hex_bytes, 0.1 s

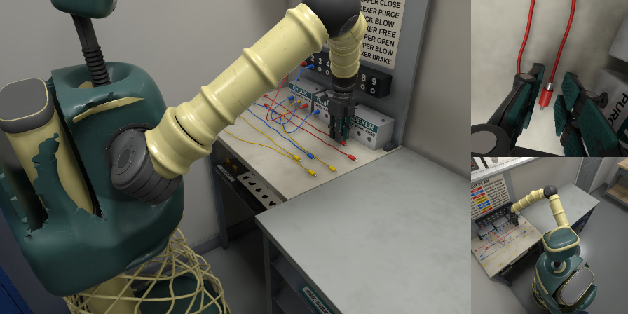R 320 680 1109, 0 100 0, 88 0 48, 24. Base. Camera 1585, -5 56 83, 100 9 0

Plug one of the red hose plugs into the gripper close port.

801800837800800800C8D800800800
